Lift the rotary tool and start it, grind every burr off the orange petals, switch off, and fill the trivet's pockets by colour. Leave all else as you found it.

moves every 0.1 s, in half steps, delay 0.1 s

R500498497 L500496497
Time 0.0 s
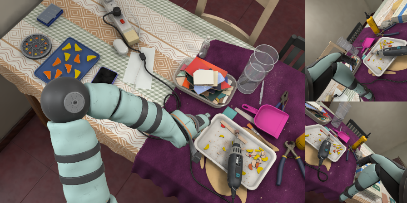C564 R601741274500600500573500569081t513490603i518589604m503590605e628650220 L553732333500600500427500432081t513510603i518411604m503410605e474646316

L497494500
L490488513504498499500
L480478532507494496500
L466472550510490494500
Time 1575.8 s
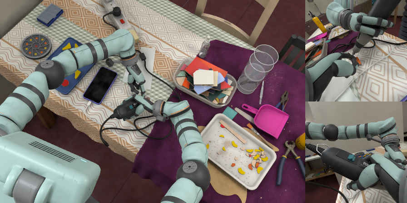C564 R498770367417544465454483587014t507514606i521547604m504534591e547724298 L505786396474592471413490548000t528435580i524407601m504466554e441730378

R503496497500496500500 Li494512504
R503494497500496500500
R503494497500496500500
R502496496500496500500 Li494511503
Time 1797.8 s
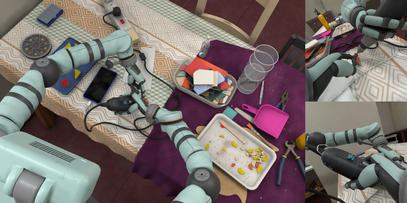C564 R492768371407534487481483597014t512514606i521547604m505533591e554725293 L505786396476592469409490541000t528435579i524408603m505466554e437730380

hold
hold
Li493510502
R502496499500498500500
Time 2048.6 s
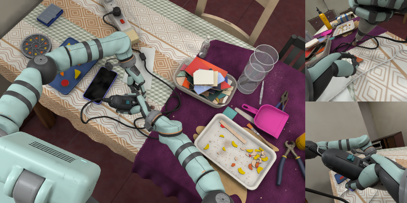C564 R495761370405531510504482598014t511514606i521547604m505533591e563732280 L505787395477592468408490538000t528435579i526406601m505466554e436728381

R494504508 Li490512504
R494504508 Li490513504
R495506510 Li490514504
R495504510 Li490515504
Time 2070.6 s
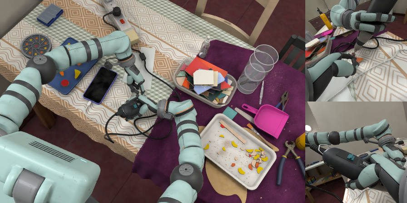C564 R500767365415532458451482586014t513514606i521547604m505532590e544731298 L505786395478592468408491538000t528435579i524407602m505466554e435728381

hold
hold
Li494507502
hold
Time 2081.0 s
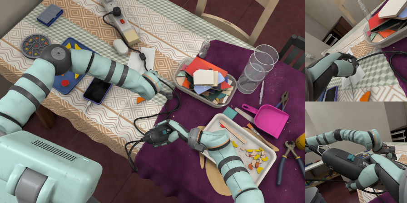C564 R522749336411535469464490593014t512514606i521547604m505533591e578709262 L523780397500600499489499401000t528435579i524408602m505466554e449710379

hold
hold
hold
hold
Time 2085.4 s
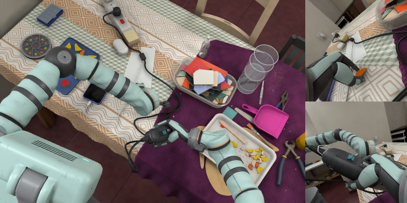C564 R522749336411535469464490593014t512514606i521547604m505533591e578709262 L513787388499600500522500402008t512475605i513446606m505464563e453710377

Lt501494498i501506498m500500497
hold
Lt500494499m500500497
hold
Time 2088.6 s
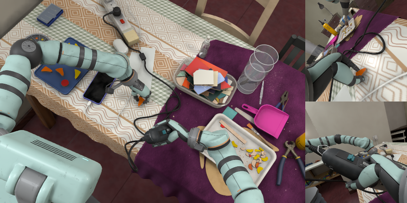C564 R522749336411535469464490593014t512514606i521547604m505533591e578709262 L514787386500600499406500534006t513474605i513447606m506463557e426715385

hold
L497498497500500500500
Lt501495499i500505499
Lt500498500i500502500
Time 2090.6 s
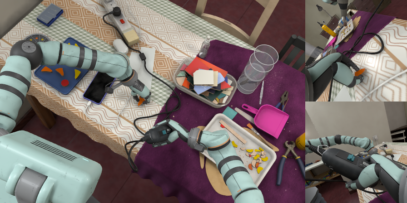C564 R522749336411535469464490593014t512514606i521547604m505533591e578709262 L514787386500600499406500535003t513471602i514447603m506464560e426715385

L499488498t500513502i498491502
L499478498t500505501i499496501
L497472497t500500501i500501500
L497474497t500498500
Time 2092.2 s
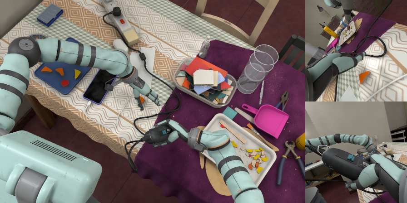C564 R522749336411535469464490593014t512514606i521547604m505533591e578709262 L514782386500600499406500535026t557424571i519386587m503385597e425712385

Lt496497498i503499499m501501500
Lt496506508i502507507m500534515
Lt491512514i502519515m500576501
Lt483516514i502523516m501581463
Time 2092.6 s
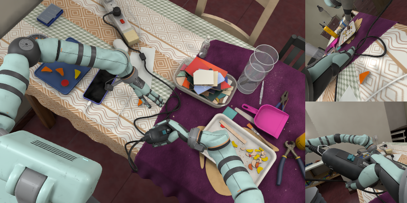C564 R522749336411535469464490593014t512514606i521547604m505533591e578709262 L514782386500600499406500535018t549416565i523384586m504387598e425712385

Lt483514509m501551449
Lt487508503
Lt494503499i500504502
Lt498503501m500500496
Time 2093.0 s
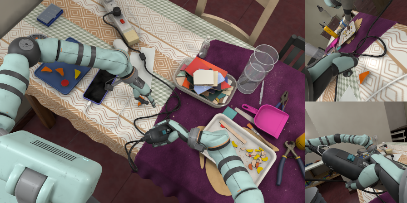C564 R522749336411535469464490593014t512514606i521547604m505533591e578709262 L514782386500600499406500535000t529432579i525406601m504466556e425712385

Lm500500498
L494496502498500504500t500502501
L487496509492500509500
L476496518483502514500
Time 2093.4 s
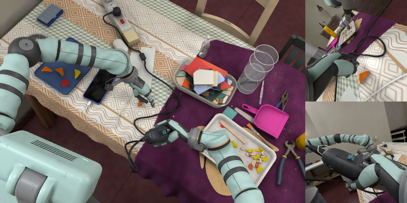C564 R522749336411535469464490593014t512514606i521547604m505533591e578709262 L513782387498600498406499535000t528434579i524408602m504466554e426712385

L467496526476504521500
L462496530472504526500
L462494530472504526500e539530490
L470494523477502519500e533532490
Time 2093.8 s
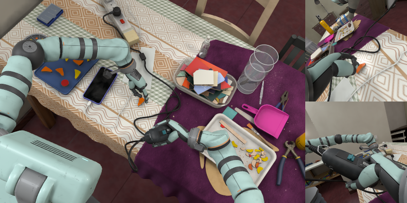C564 R522749336411535469464490593014t512514606i521547604m505533591e578709262 L506782392481596480408490538000t528435579i524408602m504466554e430717384

L479496512485502513500e529524491
L488496505494502508500
L494496500
hold
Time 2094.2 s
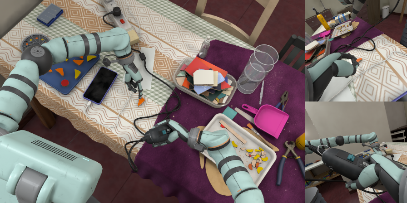C564 R522749336411535469464490593014t512514606i521547604m505533591e578709262 L502782395473592470410486541000t528435579i524408602m504466554e433719383

hold
hold
hold
hold
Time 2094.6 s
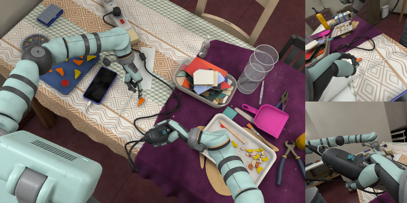C564 R522749336411535469464490593014t512514606i521547604m505533591e578709262 L502782395473592471410486541000t528435579i524408602m504466554e433719383

R494496502499502498500 L503504500500508500500
R488498508500506500500 L505512503500514500500
R479500515503510500500 L505516503502514499500e543530482
R470502520503512500500 L504516502502512499500e537530482
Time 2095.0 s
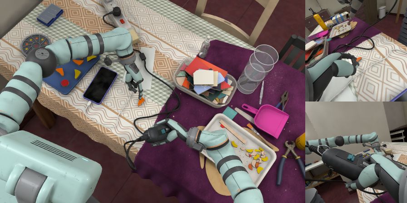C564 R521750337411534471466490593014t512514606i521547604m505533591e578709263 L503783396471592472412486546000t528435579i524408602m504466554e437721382

R465502524503512500500 L499514498e528524487
R462504527503514500500 L497512497e518518490
R462504527503516500500 L496516495e515518490
R465506527503514500500 L496516495i497502501e513518491
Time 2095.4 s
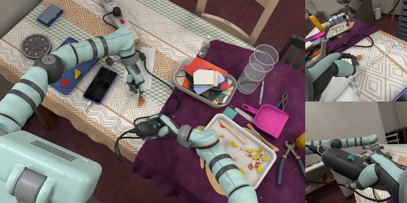C564 R514751343408534480475488596014t512514606i521547604m505533591e577712265 L504786396471592473414488550000t528435579i527406601m504466554e441725380

R466506528503514503500 Li496504502e512512495
R465506530503516503500 Li494504502
R464504528503516500500 Li493505503
R464504528503516500500 Li492506503
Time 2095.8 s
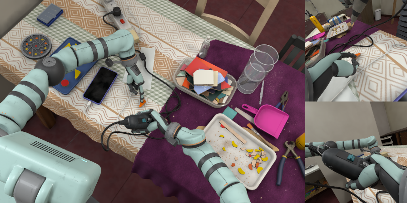C564 R507753350406532490485486598014t512514606i521547604m505533591e575718268 L504787396472592472414489550000t528435579i530401599m504466554e441727379

R464504528503514500500 Li491507504
R464504528503514500500 Li491509504
R464504528503516500500 Li492510504
R464504528504516502500 Li491513505
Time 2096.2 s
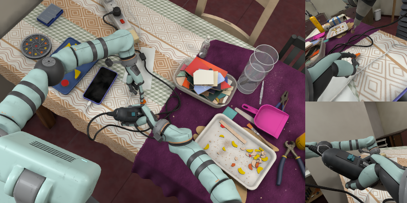C564 R498755358405532502497484599014t512514606i521547604m505533591e571726273 L504787396472592473414489551000t528435579i529401599m504466554e441727379

R465504527504514502500 Li491515506
R468506524501512502500 Li491517506
R477506519500510500500 Li490518506
R485504516
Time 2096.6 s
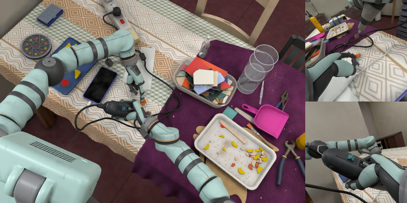C564 R491758364405530511506483598014t512514606i521547604m505533591e567733276 L504787396473592472414490551000t528435579i528402599m504466554e442727379

R489504512502502499500 Li490519506
R492506509 Li489519506
R494506508 Li489517505
R494504508 Li490518504
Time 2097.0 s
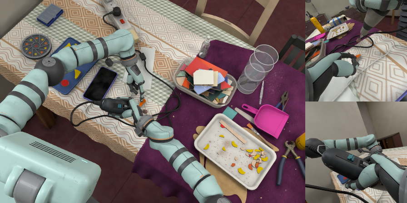C564 R489759366405530513508482598014t512514606i521547604m505533591e565735277 L504787396473592472414490551000t528435579i526405601m504466554e441727379

R494504508 Li490519505
R494506508
R495506510
R495504510 Li490519504
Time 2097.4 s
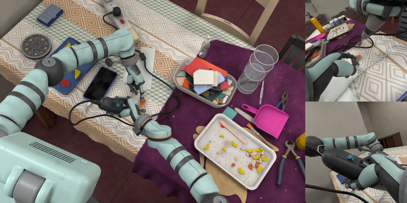C564 R487761368406530513508482598014t512514606i521547604m505533591e562737279 L504787396473592472414491551000t528435579i525406601m504466554e442727379

R494504508 Li490520504
R495506510499502498500
R495506510
R494504508 Li492519504
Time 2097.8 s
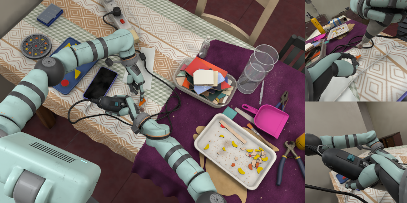C564 R486763370406530514508482598013t512514606i521547604m505533591e561738281 L504786396474592472414491551000t528435579i523408602m504466554e442727379

R497502505 L493518501i492518504
R498500504
hold
Li493517504
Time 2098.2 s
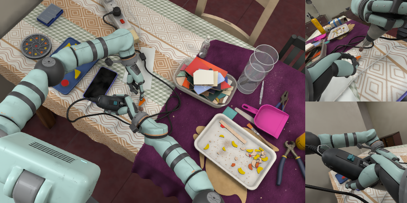C564 R485764371406530514509482598013t512514606i521547604m505533591e559739282 L504786396474592472414491551000t528435579i523409602m504466554e442727379

hold
hold
hold
Li493516503
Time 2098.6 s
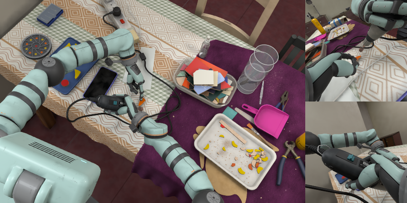C564 R485764371406530514509482598013t512514606i521547604m505533591e559739282 L504786396474592472414491551000t528435579i523409603m504466554e442727379

R501496502
hold
R501498502 Li493515503
hold
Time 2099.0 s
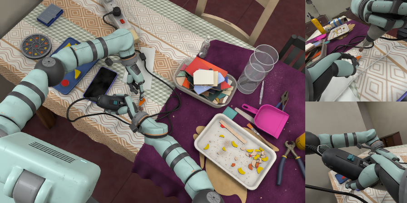C564 R485764372406530514509482598013t512514606i521547604m505533591e559739282 L504786396474592472414491551000t528435579i523409602m504466554e442727379

hold
hold
Li493514503
R500498503
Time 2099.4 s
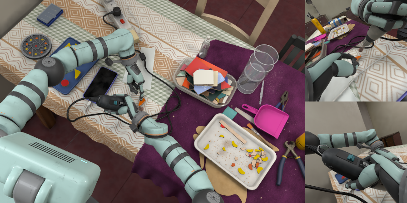C564 R485765372406530514509482598013t512514606i521547604m505533591e559739282 L504786396474592472414491550000t528435579i523409602m504466554e442727379

R500502506500498497500 Li494514503
R499508508499498496500
R498508510499500496500
R498506510499500496500
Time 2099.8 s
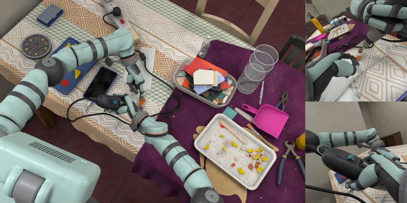C564 R485766373406531513508482598014t512514606i521547604m505533591e558738283 L504786396474592472414491550000t528435579i524409602m504466554e442727379

R497504505 Li493514503
R497500503
R498498501 Li493513504
R500498503
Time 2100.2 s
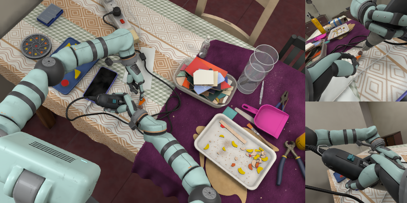C564 R485768374406533513507482598014t512514606i521547604m505533591e557738285 L504786396474592472414491550000t528435579i524408602m504466554e442727379

hold
hold
hold
Li493513503
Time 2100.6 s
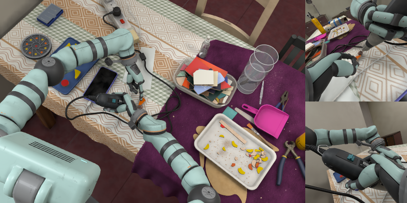C564 R484768375406533513507482598014t512514606i521547604m505533591e556738285 L504786396474592472414491550000t528435579i524408602m504466554e441727379

R500496500
R500496503500502500500
hold
R500496500
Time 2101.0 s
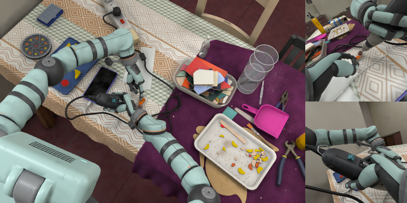C564 R484768375406533514508482598014t512514606i521547604m505533591e556739285 L504786396474592472414491550000t528435579i524408602m504466554e441727379

R499496498
hold
R499498498
hold
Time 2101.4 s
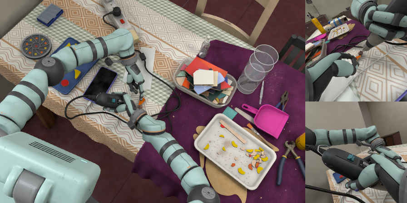C564 R484768375407533514509482598014t512514606i521547604m505533591e556739285 L504786396474592472414491550000t528435579i524408602m504466554e441727379

R499498498 Li493512502
hold
R499496498
Li493514503
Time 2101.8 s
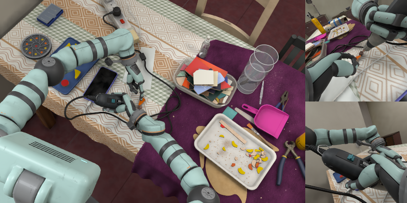C564 R484768375406533514509482598014t512514606i521547604m505533591e556739285 L504786396474592472414491550000t528435579i524408601m504466554e441727379

hold
hold
hold
hold
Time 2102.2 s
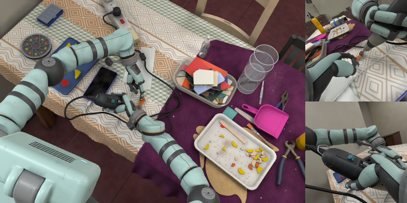C564 R484768374406533514508482598014t512514606i521547604m505533591e556739285 L504786396474592472414491550000t528435579i524408601m504466554e442727379

hold
Li493514504
hold
hold
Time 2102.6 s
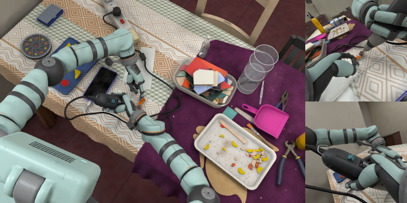C564 R484768374406533514508482598014t512514606i521547604m505533591e556739285 L504786396474592472414491550000t528435579i524408601m504466554e442727379

Li493513504
hold
Li493512504
hold
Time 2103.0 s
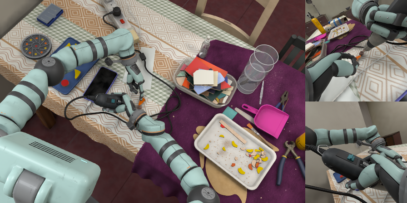C564 R483768375406533514508482598014t512514606i521547604m505533591e556739285 L504786396474592472414491550000t528435579i524408602m504466554e441727379

hold
Li493511503
hold
hold
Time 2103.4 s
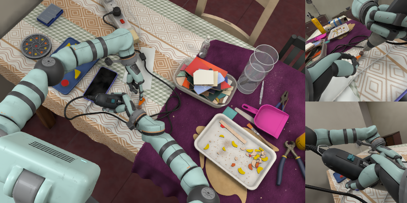C564 R483768375406533514508482598014t512514606i521547604m505533591e556739285 L504786396474592472414491550000t528435579i524408602m504466554e441727379

hold
hold
hold
hold
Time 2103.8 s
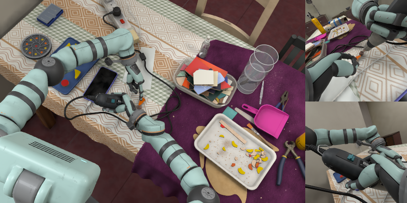C564 R483768375406533514508482598014t512514606i521547604m505533591e556739285 L504786396474592472414491550000t528435579i524408602m504466554e441727379

hold
R503496500 Li493510502
hold
Li494511502
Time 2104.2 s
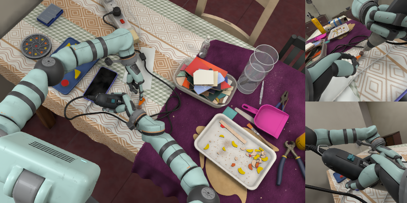C564 R484768375406533514508482598014t512514606i521547604m505533591e556739285 L504786396474592472414491550000t528435579i524408602m504466554e441727379

hold
Li493512503
Li493513503
hold
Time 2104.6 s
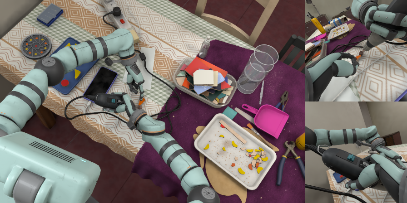C564 R484768375406533514508482598014t512514606i521547604m505533591e556739285 L504786396474592472414491550000t528435579i524408601m504466554e441727379

hold
Li493513503
hold
Li493513504
